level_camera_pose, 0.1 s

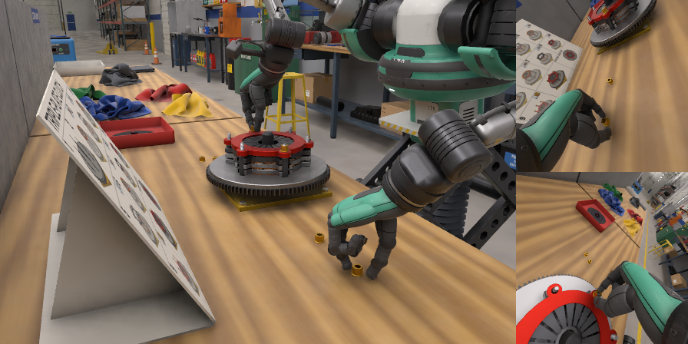R -10 221 970, 2 100 -1, -49 1 87, 1, tips 15 35 124, 16 58 126, 7 45 63, -10 43 56, -22 42 50. L 139 327 545, 0 100 1, 80 0 -60, 11, tips 15 -28 124, 16 -66 125, 7 -44 74, -10 -40 66, -21 -39 59. Base. Camera 342, 0 32 95, 100 1 0
R497555493502600499451501587001t500500500i500500500m500500500r500500500l500500500 L535582386500600501580500440011t500500500i500500500m500500500r500500500l500500500 B500500500

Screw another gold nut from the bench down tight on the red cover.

R498555492501600499470501595000t503512496i502486495l501499501 L535582386500600501580500440012t501500500
